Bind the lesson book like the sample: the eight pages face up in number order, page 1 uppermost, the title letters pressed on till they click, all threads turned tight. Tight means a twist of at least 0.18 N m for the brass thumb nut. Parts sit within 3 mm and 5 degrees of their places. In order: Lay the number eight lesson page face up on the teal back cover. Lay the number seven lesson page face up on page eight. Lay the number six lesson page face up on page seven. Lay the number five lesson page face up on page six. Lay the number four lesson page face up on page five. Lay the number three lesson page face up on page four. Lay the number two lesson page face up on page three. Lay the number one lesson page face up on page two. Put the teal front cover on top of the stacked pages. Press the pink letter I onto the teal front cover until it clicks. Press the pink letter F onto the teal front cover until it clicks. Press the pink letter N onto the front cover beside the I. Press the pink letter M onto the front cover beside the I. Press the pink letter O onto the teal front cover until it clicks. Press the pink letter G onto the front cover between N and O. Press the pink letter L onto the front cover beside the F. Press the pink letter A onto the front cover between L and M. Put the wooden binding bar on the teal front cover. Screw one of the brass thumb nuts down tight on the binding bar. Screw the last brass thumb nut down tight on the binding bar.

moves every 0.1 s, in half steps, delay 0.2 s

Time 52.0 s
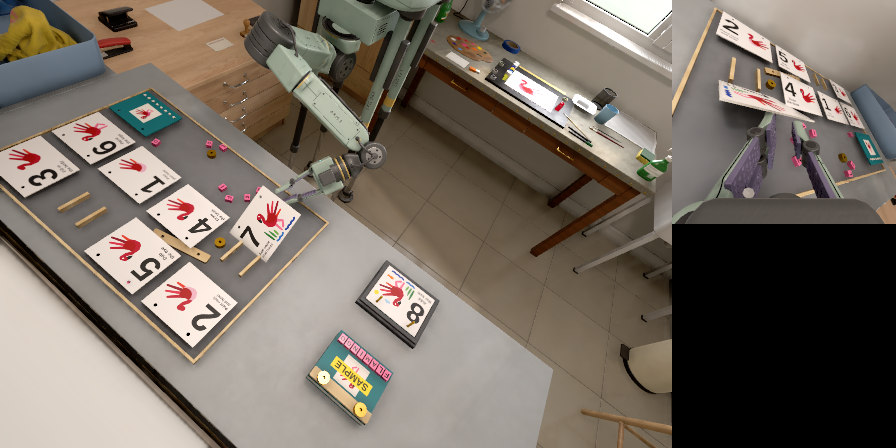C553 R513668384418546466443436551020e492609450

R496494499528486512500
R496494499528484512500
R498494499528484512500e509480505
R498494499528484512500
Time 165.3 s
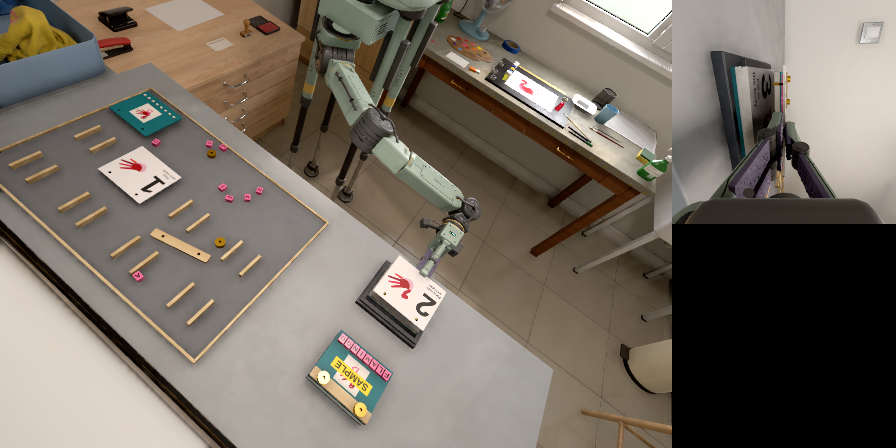C553 R607675343440513421492401489002e566642428

hold
hold
R497490501
R497478503
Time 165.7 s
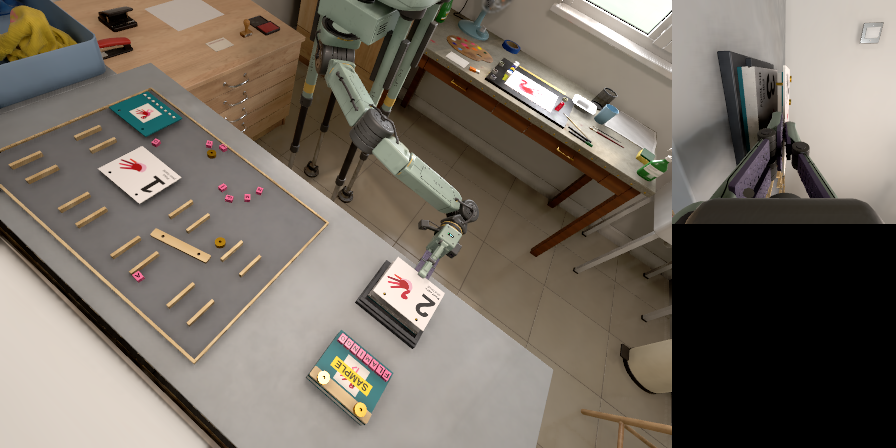C553 R607676343440513421492401489002e566642428

R497478503
R497488501
R498502499
R498508499
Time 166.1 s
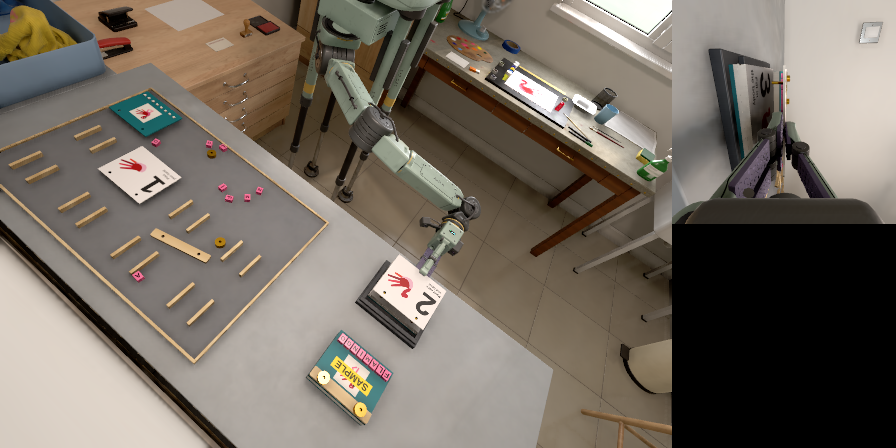C553 R607673343440514421492401488002e564640428

R500516500
R500520500
hold
R500508500
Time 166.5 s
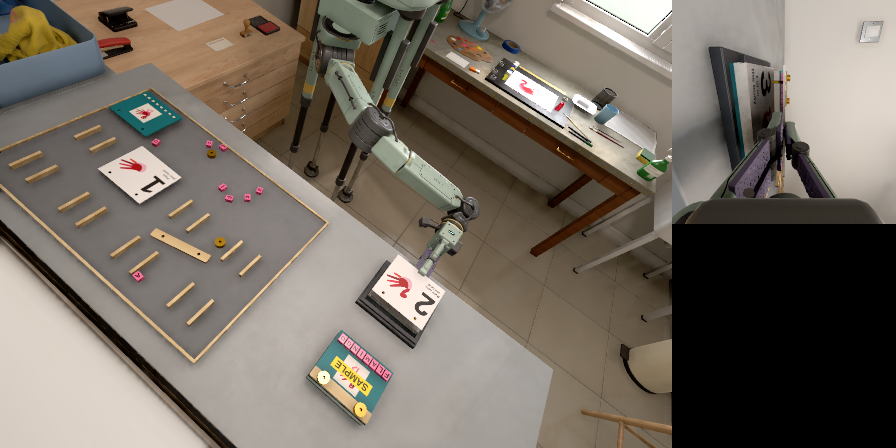C553 R607675343440513421492401489002e564642428

hold
hold
R502488501
R506476500
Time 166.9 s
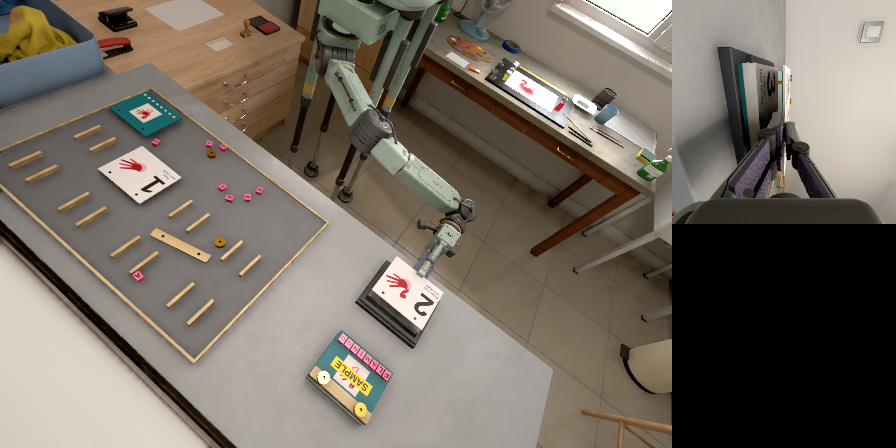C553 R607676343440513421492401489002e565642428

R506478500
R504490501
R502502501
R500508500
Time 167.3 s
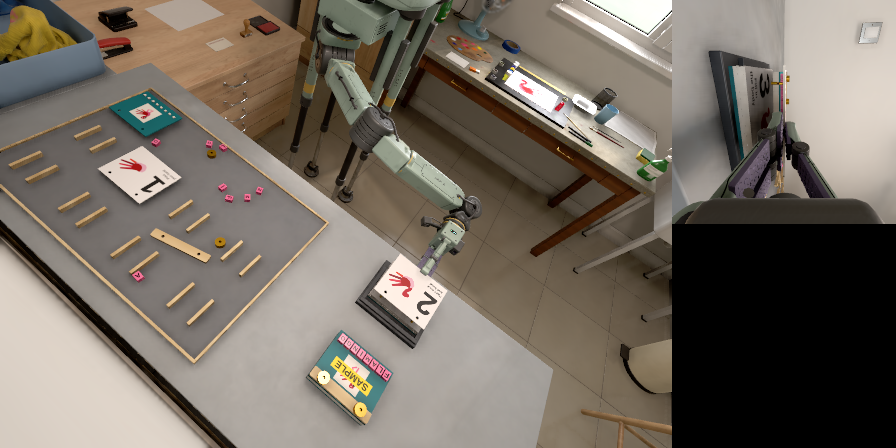C553 R608673343440514421492401488002e565641428

R500516500
R500520500
R500516500
hold
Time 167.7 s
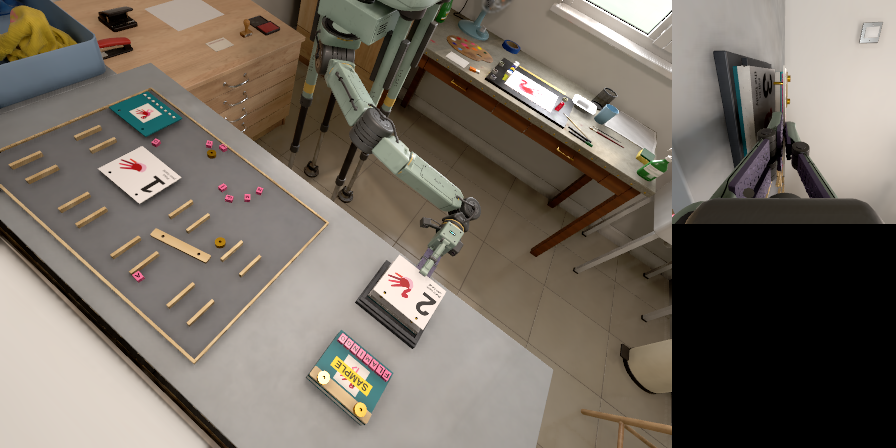C553 R608676343440514421492401489002e565642428

hold
hold
R502508501
R502514501e506502502
R500512500
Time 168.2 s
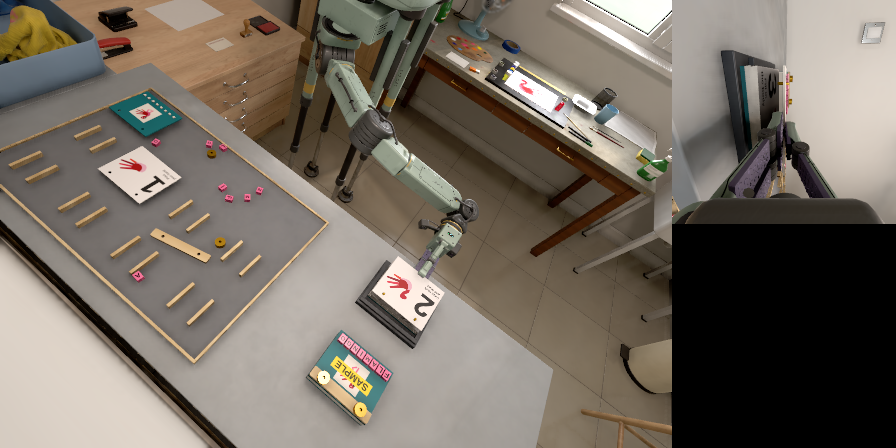C553 R608676343440514421492401489002e565643428

R500504500501500498500
hold
hold
R499486502
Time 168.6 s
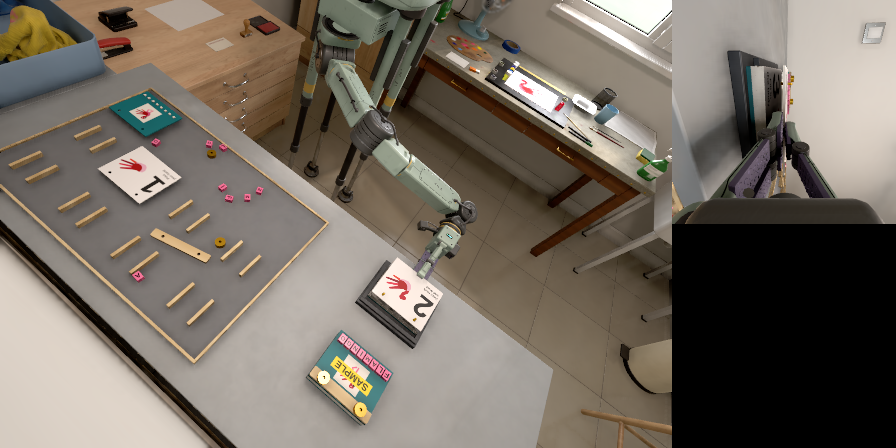C553 R608678343440514421492401489002e566643428

R497472501
R497466501
R497474501
R497492501
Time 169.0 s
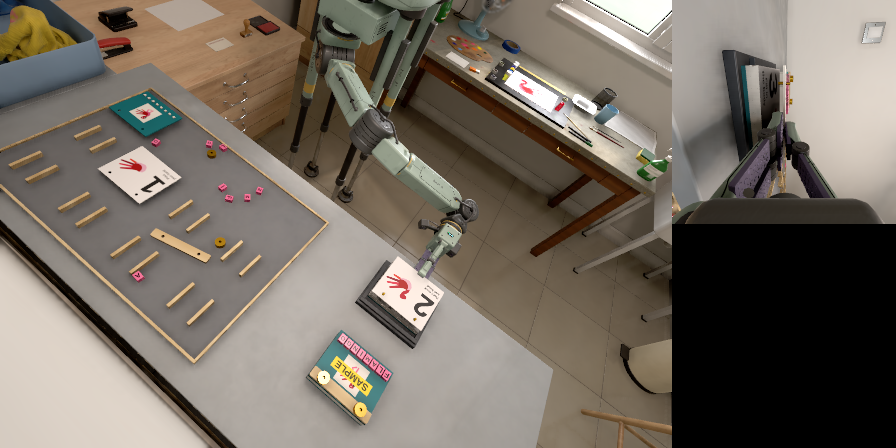C553 R608675343441514421491401488002e565641428

R499508502
R500520500
R500522500
R500516500
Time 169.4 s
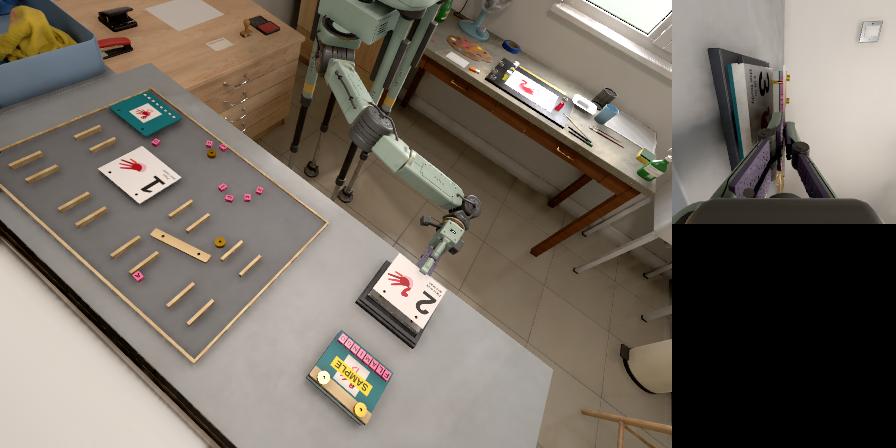C553 R607674344440514421491401489002e564641428

hold
hold
hold
R499480497
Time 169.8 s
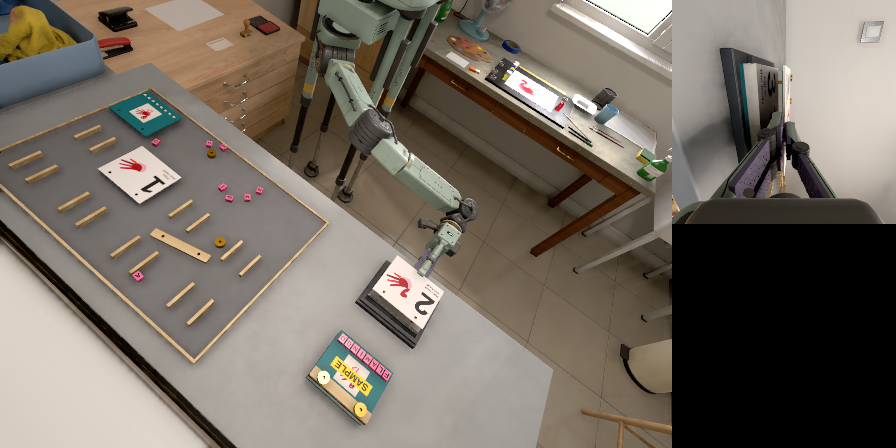C553 R607676344440514421492401489002e565642428

R493458495503500499500e492468499
R469442491508500494500
R440442489515502488500
R412450486521502484500
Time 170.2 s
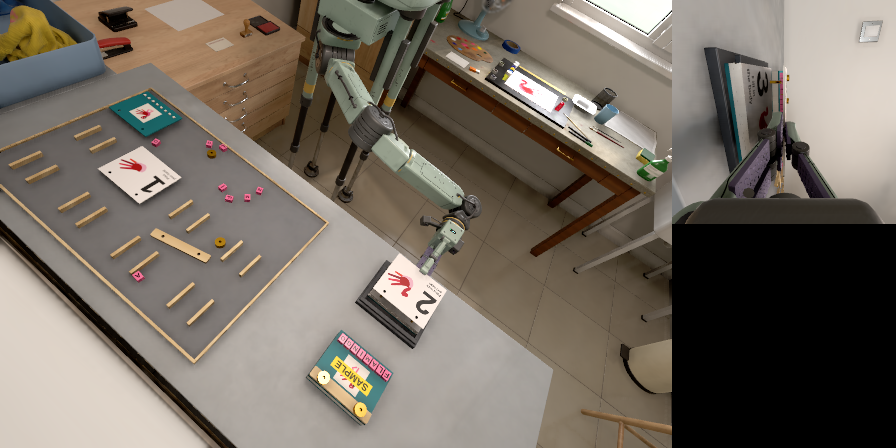C553 R603668343441518421489402485002e562637428

R397460485525502483500
R389470484525500483500e389460501
R391478485523500483500e393466509
R386486485523500483500e393474515
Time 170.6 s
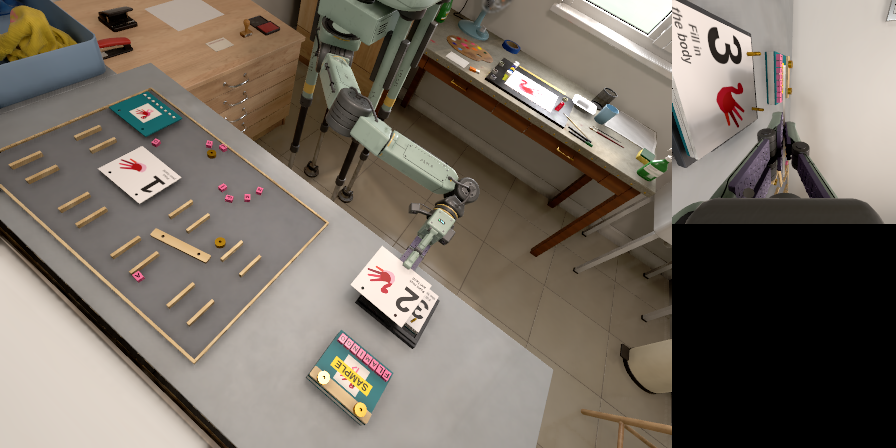C553 R585660340443536426479407471002e540628427

R386492487523500483500e398484519
R384494487523500483500e400490524
R388492488522498485500e410494526
R388494488519498488500e418496528
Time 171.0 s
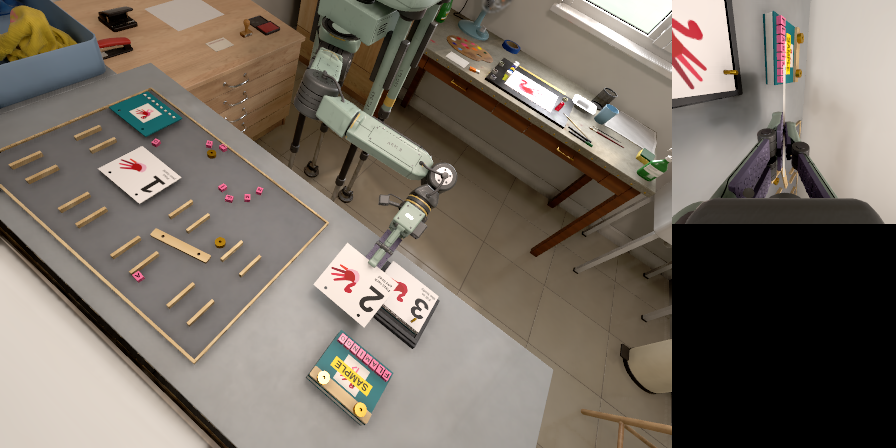C553 R558658337451557434466418454002e518624431

R384500487514500490500e421500531
R384504487506500494500e425506531
R388510488e432508531
R386516487494500504500e432510535
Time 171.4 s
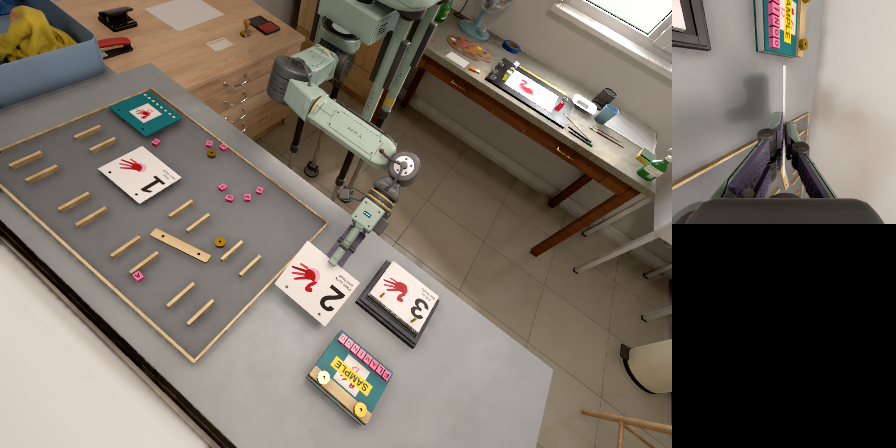C553 R535658335455565439462424447002e502624437

R386522487488500509500e434514536
R390526487483500513500e439520536
R388526486479500516500e439522540
R388528486477500517500e443524541
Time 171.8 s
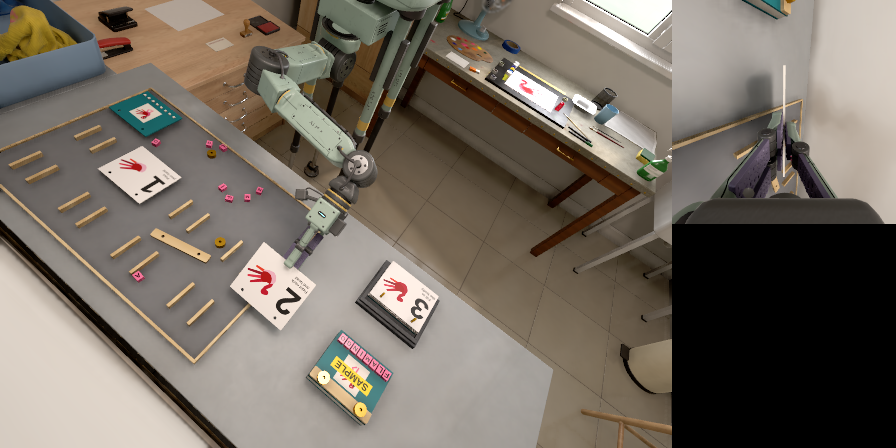C553 R514662333452558435466419453002e488626445

R392528487478500515500e451526536
R394530488478500515500e456530533
R398532487478500515500e461534531
R427536491483498511500
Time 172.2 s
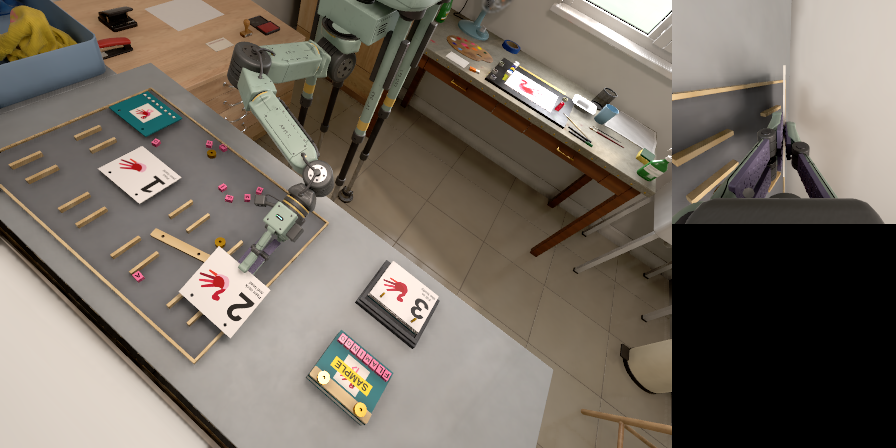C553 R488669330445539426477408469002e478632453

R459538496491500507500
R481526500494500504500
R494510500497500501500
hold
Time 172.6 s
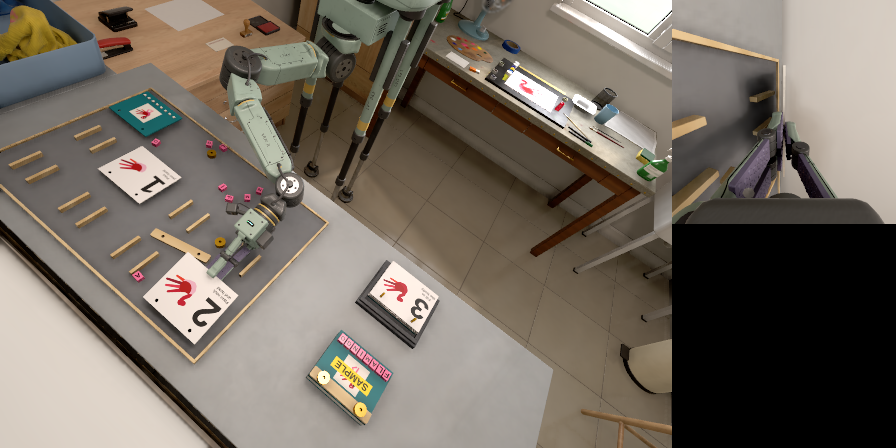C553 R479675329444531423482405475002e474638456

hold
hold
R501512498506500496500
R501524498511500493500
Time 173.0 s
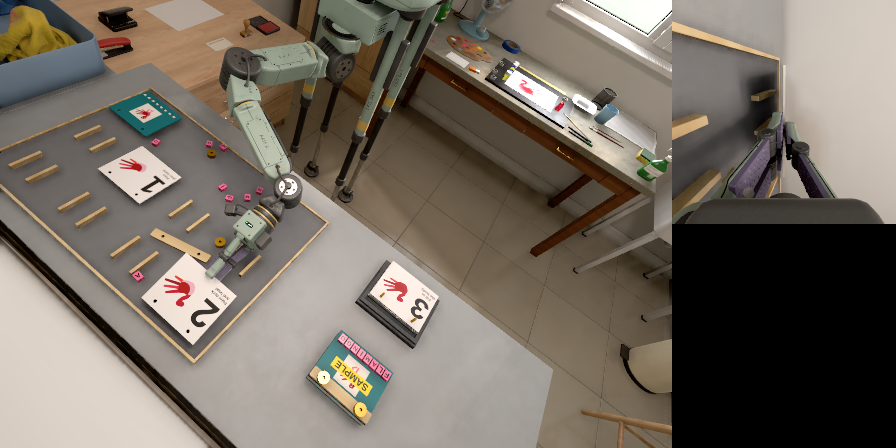C553 R479675329444531423482405475002e474638456

R499528497519502488500
R499524497526502481500
R499522497531500479500e512484489
R498524499531500477500e515482486
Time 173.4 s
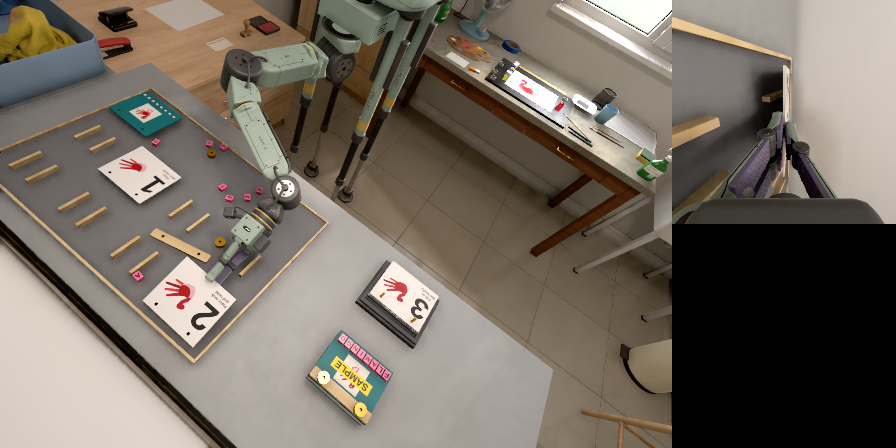C553 R479680329447547429472412462003e475639454

R498522499531500479500
R501520498526500481510
R501514498517500489500
hold
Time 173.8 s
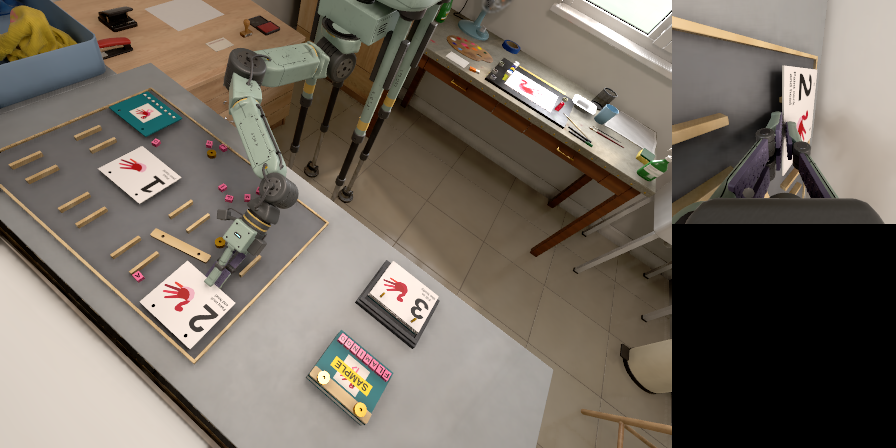C553 R479684328455565439462424448006e478636452

hold
R499498502
R502494505
R505490510
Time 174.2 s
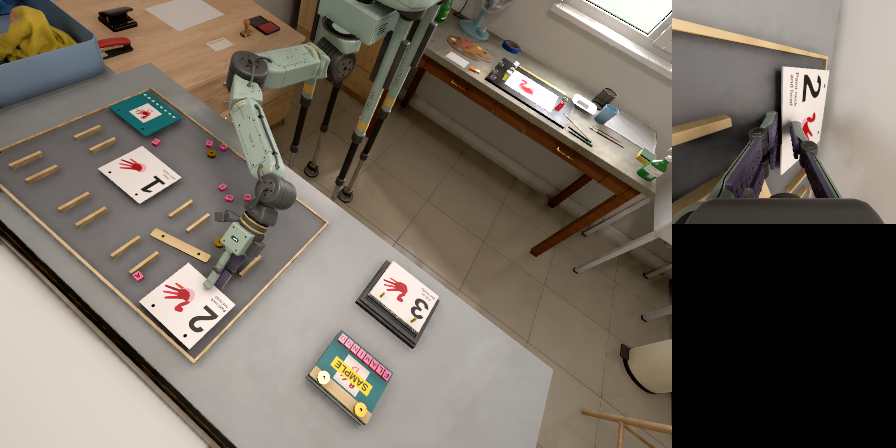C553 R479684328456567441461426445016e479637451

R507486511
R507488511
R506492506
hold
